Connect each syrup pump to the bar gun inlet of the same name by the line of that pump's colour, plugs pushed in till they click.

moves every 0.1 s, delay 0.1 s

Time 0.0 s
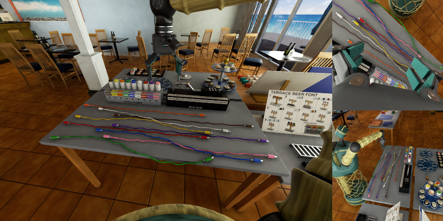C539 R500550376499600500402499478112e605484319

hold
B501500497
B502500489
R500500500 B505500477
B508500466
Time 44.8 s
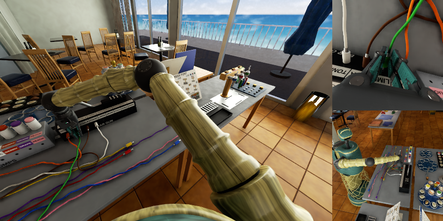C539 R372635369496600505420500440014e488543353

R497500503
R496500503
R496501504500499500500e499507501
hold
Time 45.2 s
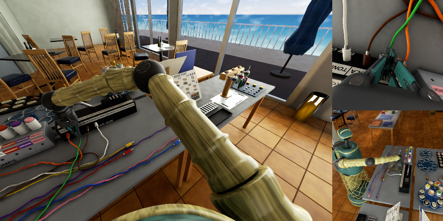C539 R371635371496600505420500441000e487544352

hold
hold
R500500500
hold
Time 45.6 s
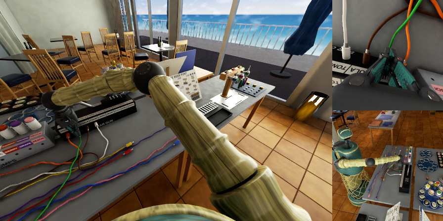C539 R370635371496600505420500440000e487545353

hold
hold
hold
R501500499497500498528
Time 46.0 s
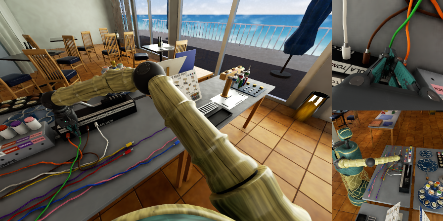C539 R370635371496600505420500440000e487545353

R501500498495500496500
R501500499496500497500
hold
hold
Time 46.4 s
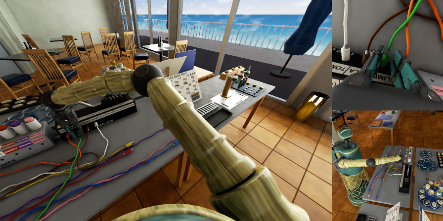C539 R371635371500600500420500440028e486547352

hold
hold
hold
hold
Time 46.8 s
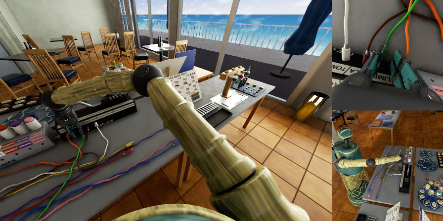C539 R371635371500600500420500440028e485547352

hold
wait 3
R505506499500502500496
R510513498500504500500
R509517499500504500500
